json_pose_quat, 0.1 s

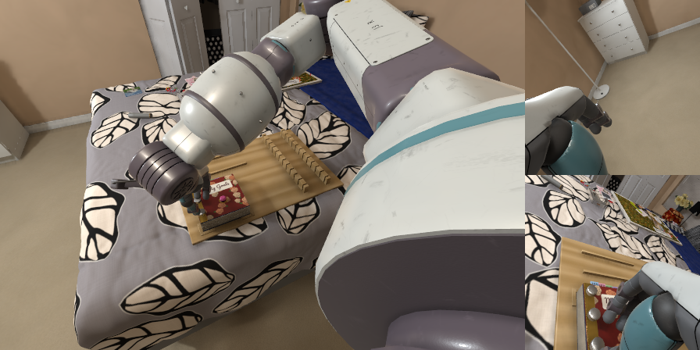R 548 -329 809, -1 0 -100, 42 -91 0, 32, tips 21 32 153, 34 84 155, 9 85 154. L 789 338 1074, 0 0 -100, -100 0 0, 119, tips 22 14 152, 30 -130 154, 6 -130 154. Base. Head -60 45. Camera 200 -70 1307, 35 -61 -71, -87 -50 0
{"right": {"position": [0.548, -0.329, 0.809], "rotation": [0.000, 0.977, 0.213, -0.005], "gripper": 0.032, "thumb": [0.021, 0.032, 0.153], "index": [0.034, 0.084, 0.155], "middle": [0.009, 0.085, 0.154]}, "left": {"position": [0.789, 0.338, 1.074], "rotation": [0.000, 0.707, -0.707, 0.000], "gripper": 0.119, "thumb": [0.022, 0.014, 0.152], "index": [0.030, -0.130, 0.154], "middle": [0.006, -0.130, 0.154]}, "base": [0.000, 0.000, 0.000], "head": [-1.048, 0.784]}

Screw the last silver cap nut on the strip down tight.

{"right": {"position": [0.532, -0.360, 0.851], "gripper": 0.051, "thumb": [0.021, 0.020, 0.153], "index": [0.034, 0.095, 0.155], "middle": [0.009, 0.095, 0.154]}, "left": {"position": [0.788, 0.338, 1.074]}, "head": [-1.046, 0.785]}
